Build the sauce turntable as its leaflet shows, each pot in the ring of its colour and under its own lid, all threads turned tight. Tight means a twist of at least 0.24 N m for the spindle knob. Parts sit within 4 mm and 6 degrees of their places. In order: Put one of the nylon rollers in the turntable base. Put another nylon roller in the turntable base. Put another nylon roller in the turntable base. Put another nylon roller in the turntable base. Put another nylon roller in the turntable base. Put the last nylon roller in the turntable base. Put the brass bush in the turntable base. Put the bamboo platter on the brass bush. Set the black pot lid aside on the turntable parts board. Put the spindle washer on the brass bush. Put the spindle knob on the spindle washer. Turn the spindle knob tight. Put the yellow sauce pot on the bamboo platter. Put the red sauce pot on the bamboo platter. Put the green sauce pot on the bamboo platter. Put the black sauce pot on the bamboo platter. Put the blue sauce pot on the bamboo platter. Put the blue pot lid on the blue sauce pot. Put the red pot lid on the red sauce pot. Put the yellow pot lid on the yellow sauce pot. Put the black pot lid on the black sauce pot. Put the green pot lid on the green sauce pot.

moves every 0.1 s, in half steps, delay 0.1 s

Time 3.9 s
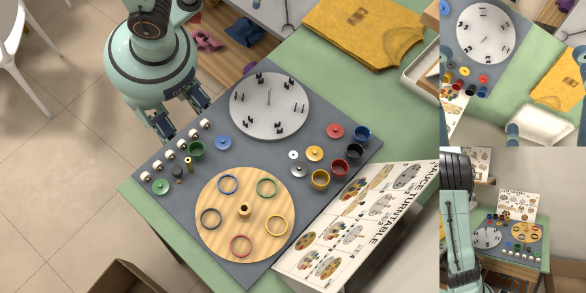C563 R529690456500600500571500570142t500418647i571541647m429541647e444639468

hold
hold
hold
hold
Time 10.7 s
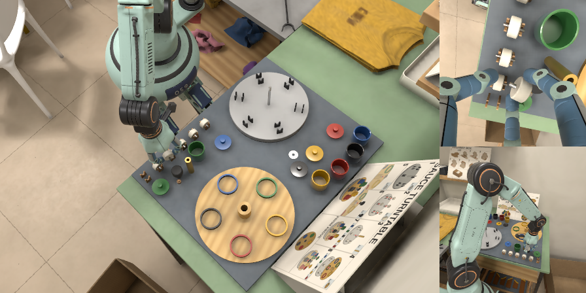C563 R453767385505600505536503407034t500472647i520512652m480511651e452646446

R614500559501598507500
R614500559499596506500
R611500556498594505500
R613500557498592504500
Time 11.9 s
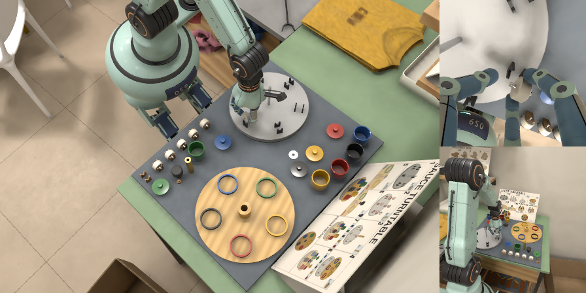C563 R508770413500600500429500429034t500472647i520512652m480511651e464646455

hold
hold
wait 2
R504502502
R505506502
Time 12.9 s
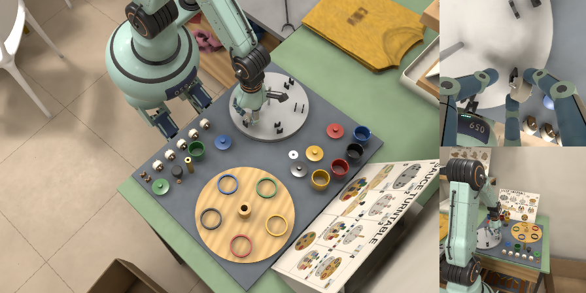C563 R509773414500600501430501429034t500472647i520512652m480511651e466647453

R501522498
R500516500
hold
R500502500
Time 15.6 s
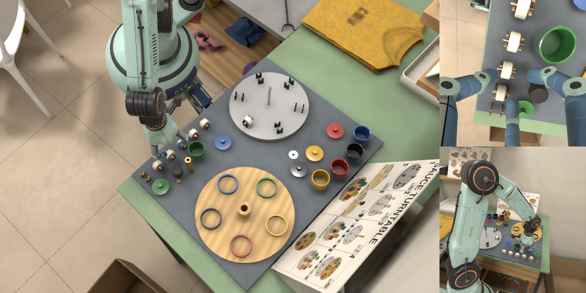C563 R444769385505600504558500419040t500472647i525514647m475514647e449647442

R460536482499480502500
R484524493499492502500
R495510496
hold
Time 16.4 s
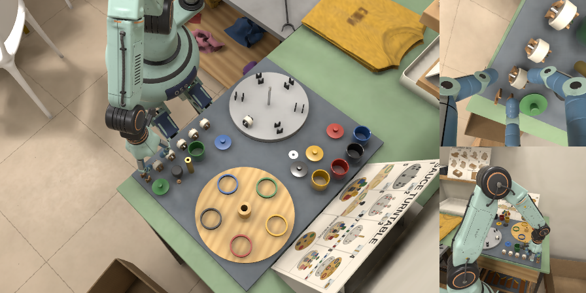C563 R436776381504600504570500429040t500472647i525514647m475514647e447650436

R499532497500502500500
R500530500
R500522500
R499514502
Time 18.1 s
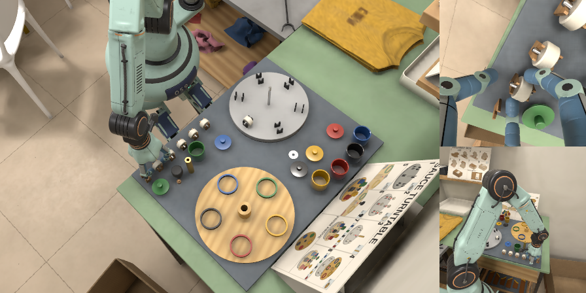C563 R436782381504600503570500428036t500472647i521512650m477513647e446652432

hold
Ri495499500
Ri493499499
hold
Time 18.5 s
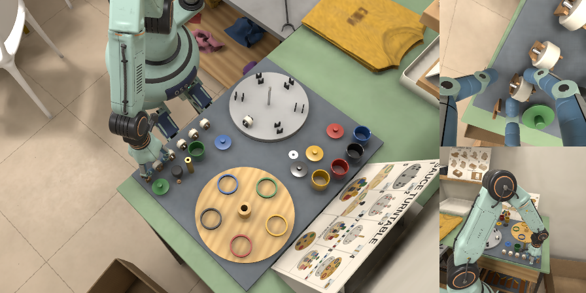C563 R436782381504600503570500428036t500472647i521512651m477513647e446652432

hold
R500496500
R500486500
R499470497
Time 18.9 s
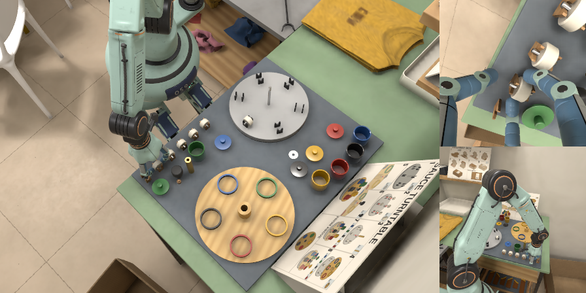C563 R436781381504600504570500428035t500472647i519512651m477513647e447652433

R501458498
R514450504502502501500
R535446511502506501500
R568452519499512502500
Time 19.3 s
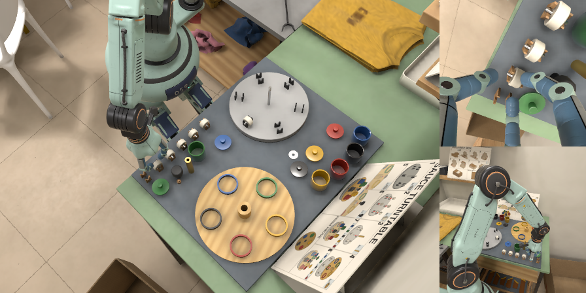C563 R439770382504600504568500427032t500472647i515511650m477513647e448648441

R597464528499516502500
R611480532499518502500
R612492533500518500500
R614498533500518500500
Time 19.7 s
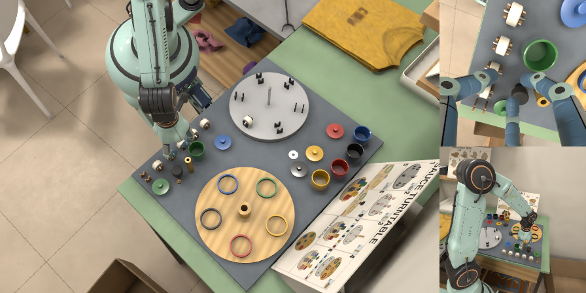C563 R462765389502600503558501418032t500472647i514511650m477513647e454645451

R617500532500518500500
R617502532500518500500
R618502535500520500500
R616500534500520500500
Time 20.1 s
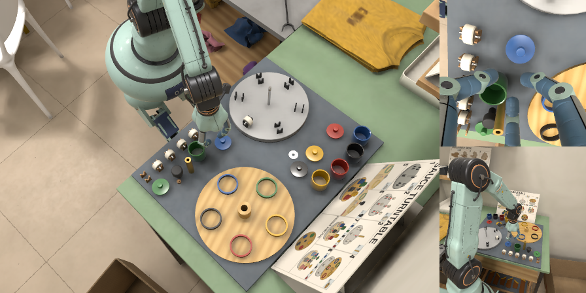C563 R487765396501600502546501411032t500472647i514511650m477513647e458645453

R618502535500518500500
R617502532498518499500
R617502532498518499500
R607506530499518497500
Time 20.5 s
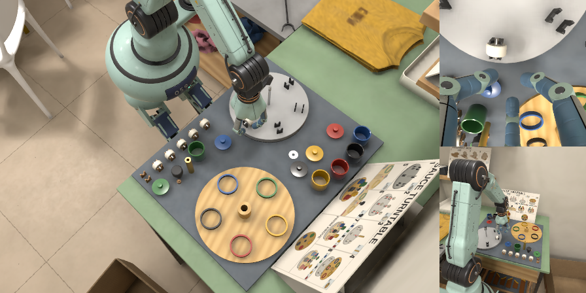C563 R513765403499600500533500406032t500472647i514511650m477513647e466648451

R593512526501516498500
R566520519
R537524510
R515518505
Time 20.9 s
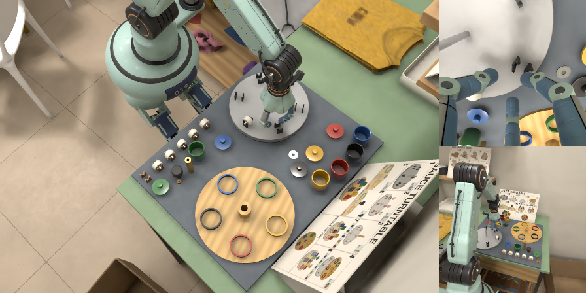C563 R528769407499600500526501403032t500472647i514511650m477513647e475652448

R507510503
R504506502
hold
hold
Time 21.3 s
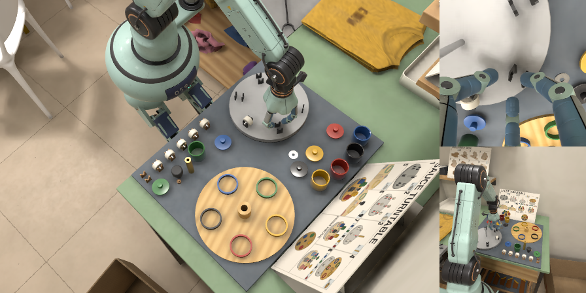C563 R529770408500600501526501403032t500472647i514511650m477513647e476653448

R500500500
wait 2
R485484495t500502500i508502497m501500500
R461470489500496500500
R428474479500490500500t500502500i507502497
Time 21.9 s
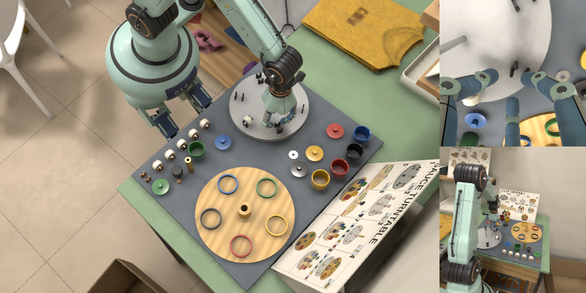C563 R525767407500600501527501404034t500473647i519512648m477513647e472650449

R402486469500484500500
R389494468501482498500
R383498468501482498500
R384500466500482500500
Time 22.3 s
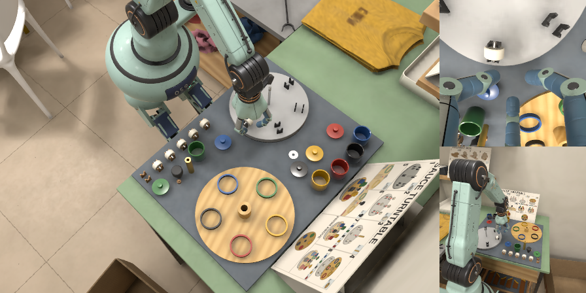C563 R502765400502600501539500408035t500474647i522513647m478513647e462646452

R382500465502480501500
R384500466502480501500
R381500467500482500500
R381500467499482502500
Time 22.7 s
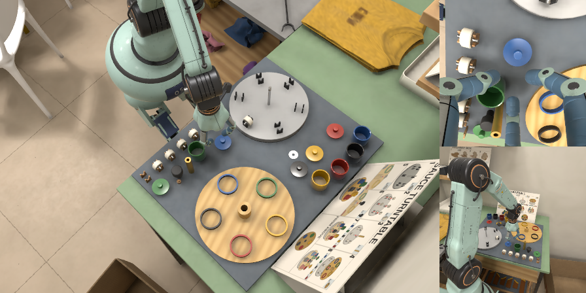C563 R476765393503600502552500415035t500474647i522513647m478513647e456644453

R384502466499482502500
R382504465500480500500
R386508467502480501500
R394518468501484503500
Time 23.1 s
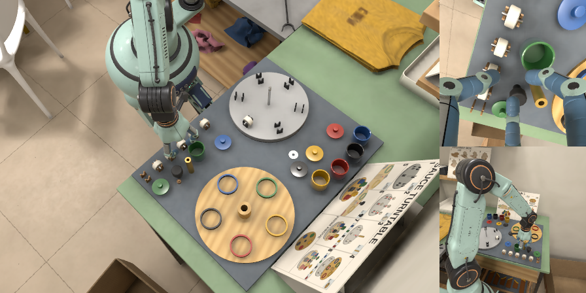C563 R450766385504600503564500423035t500474647i522513647m478513647e451645448

R409530473499486502500
R440536482499490502500
R469538491
R486526496
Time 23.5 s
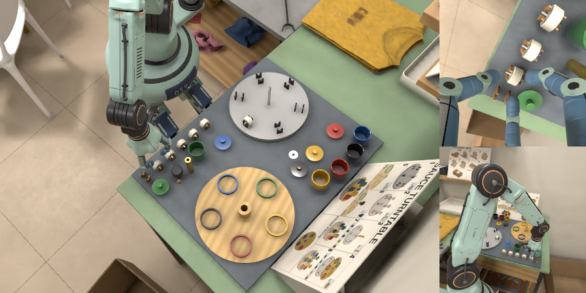C563 R436773381504600504569500428035t500474647i522513647m478513647e447649438

hold
R498502499
R500502500500500500500
hold
R500500500
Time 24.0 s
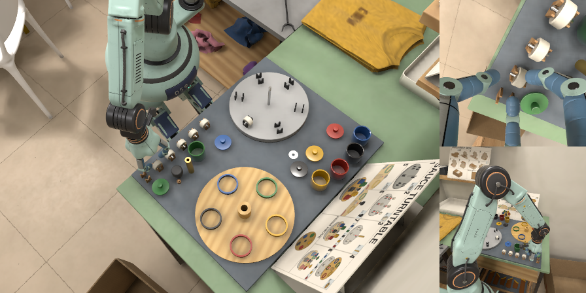C563 R436774381503600504569500428035t500474647i522513647m478513647e447649437

R500502500
R500512500
R500524500
R501528498
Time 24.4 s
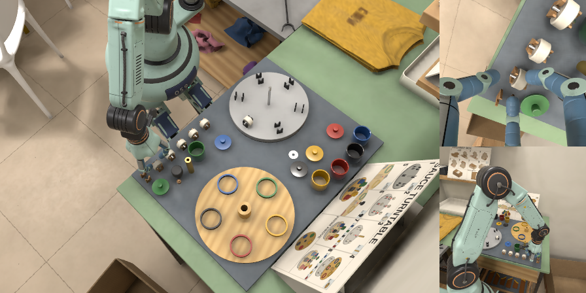C563 R436777381503600504569500428035t500474647i522513647m478513647e447650435

R501528498
R500524500
R500514500
R500506500
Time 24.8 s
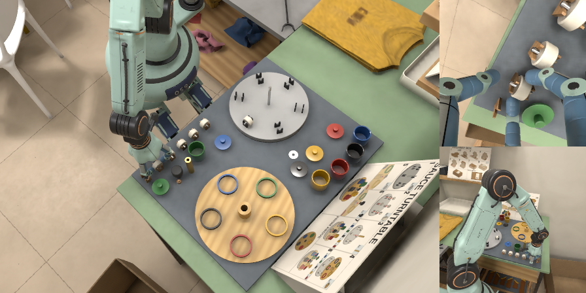C563 R436782381503600504569500428035t500474647i522513647m478513647e447652432

hold
hold
Ri497498501m502498500
Rm503498501
Ri497498501m503498501
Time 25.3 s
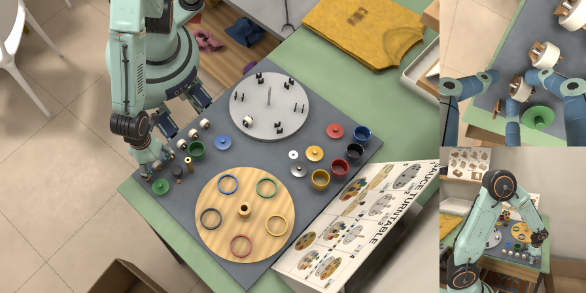C563 R436782381503600504569500428034t500474647i521512648m479512647e447652432

Ri496498501m504498501
hold
Rm504499501
Ri496499501m505499501
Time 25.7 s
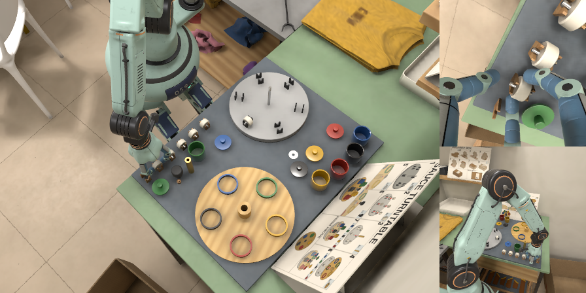C563 R436782381503600503569500428032t500474647i521511649m479511649e447652432

Rm505500501
Ri495500501
hold
hold
hold
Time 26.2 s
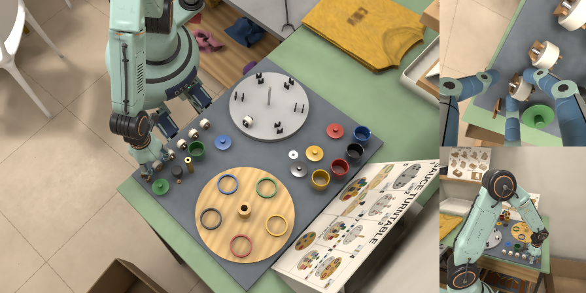C563 R436782381503600503569500428032t500474647i520511651m480511651e447652432

R499494502
R499484502
R500472500
R503460499
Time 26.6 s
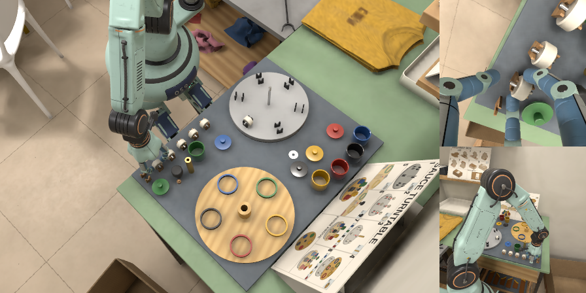C563 R436778381503600503569500428032t500474647i520512652m480512651e447651435

R510448502
R525442507
R562460519
R597482528500502500500
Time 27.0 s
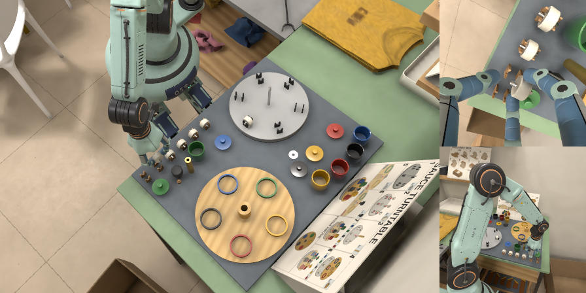C563 R443768383503600503569500428032t500474647i520512652m480512651e450646444

R611494530500512500500
R617498532500524500500
R614502533499528502500
R616502534499528502500
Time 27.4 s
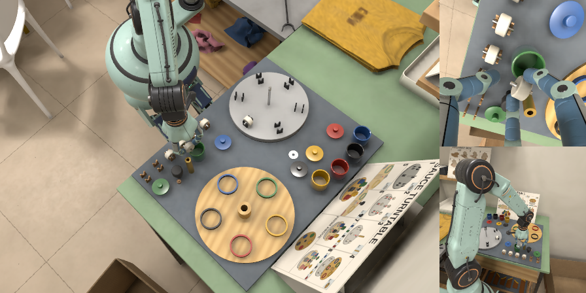C563 R468767390501600502558501419032t500474647i520512652m480512651e455645450

R617500532500528500500
R615500532498530499500
R618502535498530499500
R616500534500528500500
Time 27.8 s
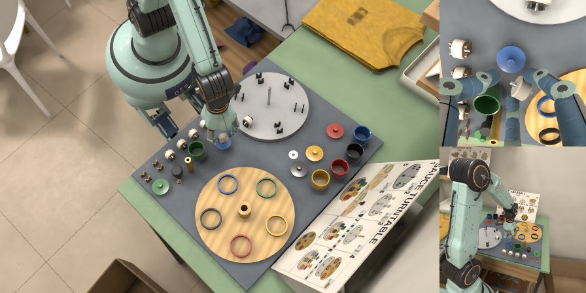C563 R493767397500600500539500408032t500474647i520512652m480512651e460646452

R619500533500526500500
R615502532498520499500
R607502530
R595504527501504498500
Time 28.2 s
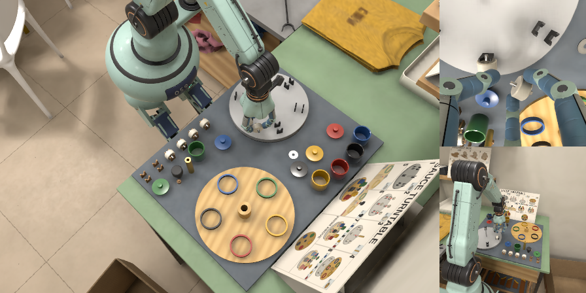C563 R518767404499600499526500403032t500474647i520512652m480512651e469649450

R566512519
R539518511
R520514504
R508508501
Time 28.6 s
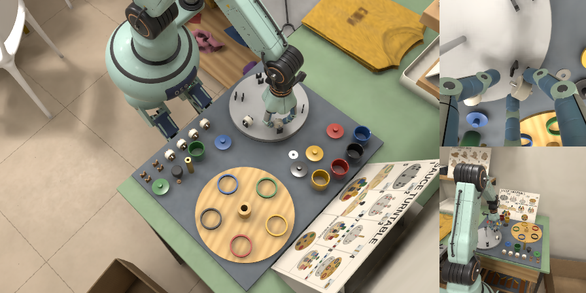C563 R528770407499600500525500403032t500474647i520512652m480512651e475652448

R504504502
hold
hold
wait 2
R498502499503498499500
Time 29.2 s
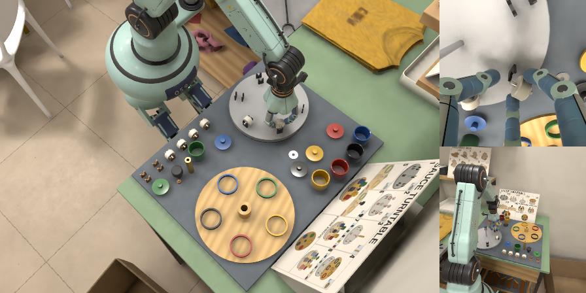C563 R529770408500600500525500403032t500474647i520512652m480512651e476653448

R497506501506496501500
R497510501
R500514500
R500520500
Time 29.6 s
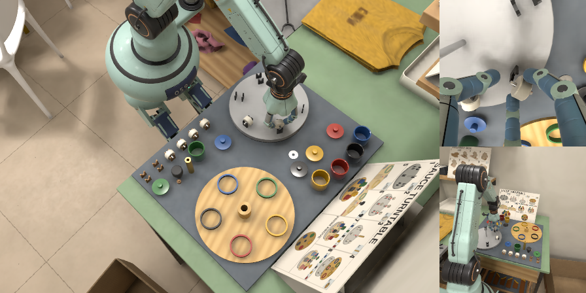C563 R528772408499600503526503404032t500474647i520512652m480512651e477654446

R500522500
R500520500
R500514500
hold
